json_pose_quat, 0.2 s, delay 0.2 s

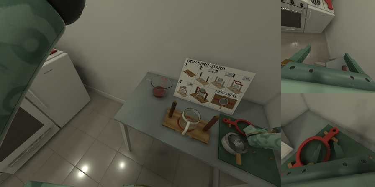R 458 -640 43, 41 -66 -63, -85 -53 0, 35. L 309 455 572, 68 28 -67, 64 -67 37, 110. Base. Head 6 47. Camera 123 8 685, 68 7 -73, 10 -100 0
{"right": {"position": [0.458, -0.640, 0.043], "rotation": [0.208, 0.792, -0.436, 0.373], "gripper": 0.035}, "left": {"position": [0.309, 0.455, 0.572], "rotation": [0.030, 0.821, 0.404, 0.402], "gripper": 0.110}, "base": [0.000, 0.000, 0.000], "head": [0.100, 0.820]}

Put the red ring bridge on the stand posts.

{"right": {"position": [0.459, -0.642, 0.030]}}
